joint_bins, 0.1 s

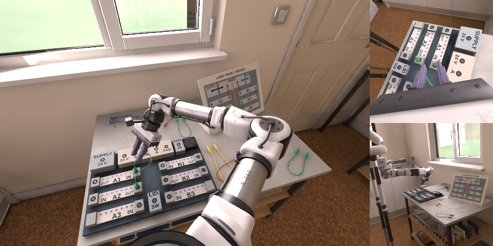R joints 60 92 -98 104 -51 75 96, 666 49 136, -30 54 -78, 87 50 1, 25. Torso joints 604. Base. Camera 249 -23 670, 70 -20 -69, -28 -96 0

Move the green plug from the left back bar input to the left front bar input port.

127 126 125 126 126 127 126 59 128 128 128 128
